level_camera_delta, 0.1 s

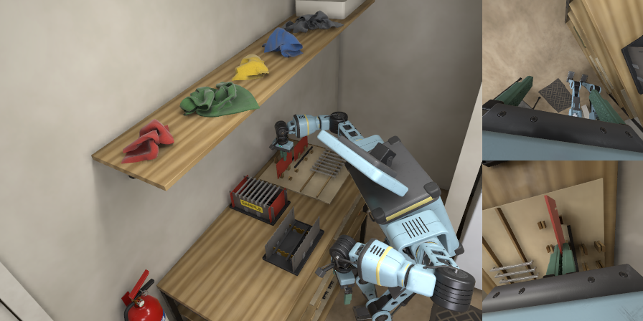R 71 1326 1666, 1 100 0, -83 0 56, 3. L 198 1190 734, 0 100 0, -11 0 99, 110. Base. Camera 2275, -8 62 78, 99 14 0

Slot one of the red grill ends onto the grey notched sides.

R499463496500500500498 L500500500 B500500500
